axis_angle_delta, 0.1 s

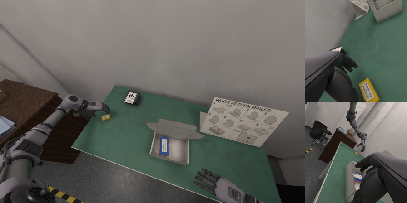R 290 -221 1023, 3 34 -94, 8 94 34, 96, tips 15 -12 123, 26 106 124, 5 106 125, -16 106 122, -39 101 104. L 400 561 942, 0 0 -100, -71 71 0, 90, tips 15 6 124, 25 -99 126, 5 -99 125, -15 -99 122, -38 -94 107. Base. Camera 225 32 1649, 52 25 -81, 44 -90 0

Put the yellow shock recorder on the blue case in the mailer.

right position: 0.0 0.0 0.0; gripper: 9.6; thumb: 0.0 0.0 0.0; index: 0.0 0.0 0.0; middle: 0.0 0.0 0.0; ring: 0.0 0.0 0.0; little: 0.0 0.1 0.0
left position: 0.1 -0.2 -1.6; rotation: 0.00 0.00 1.00 0.5; gripper: 9.0; thumb: 0.0 0.0 0.0; index: 0.0 0.0 0.0; middle: 0.0 0.0 0.0; ring: 0.0 0.0 0.0; little: 0.0 -0.4 -0.2
base: 0.0 0.0 0.0
